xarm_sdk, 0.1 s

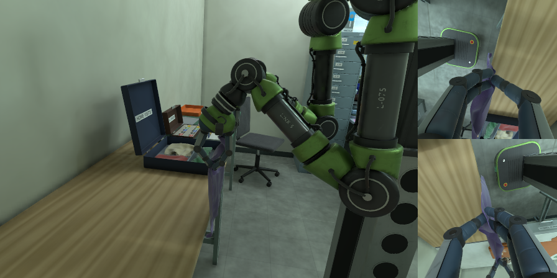R 365 -107 1093, 2 21 -98, -99 12 1, 0, tips 0 -6 146, 12 3 147, -12 0 146. L 365 140 1084, -2 0 -100, 99 11 -2, 0, tips 0 15 143, 12 1 145, -12 2 144. Base. Camera 291 768 1356, 14 -94 -31, -99 -16 5
right.set_servo_cartesian([365.3, -107.3, 1093.3, 179.6, 12.0, -97.0])
right.set_gripper_position(0)
right.move_thumb(0.0, -6.3, 145.5)
right.move_index(11.5, 2.8, 146.8)
right.move_middle(-11.5, 0.1, 146.1)
left.set_servo_cartesian([365.2, 140.5, 1083.7, -178.7, -0.1, 96.2])
left.set_gripper_position(0)
left.move_thumb(0.0, 14.9, 142.6)
left.move_index(11.5, 1.3, 144.9)
left.move_middle(-11.5, 1.8, 143.9)
base.move(0.0, 0.0, 0.0)

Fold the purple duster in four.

right.set_servo_cartesian([351.1, -111.7, 1072.2, 178.5, 12.1, -97.2])
right.set_gripper_position(2)
right.move_thumb(0.0, 24.4, 125.4)
right.move_index(11.5, -22.5, 132.4)
right.move_middle(-11.5, -23.1, 131.8)
left.set_servo_cartesian([350.8, 136.6, 1063.2, -177.9, 0.2, 96.2])
left.move_thumb(0.0, -9.0, 129.6)
left.move_index(11.5, 21.1, 132.7)
left.move_middle(-11.5, 19.1, 133.4)
base.move(-0.1, 0.1, 0.0)
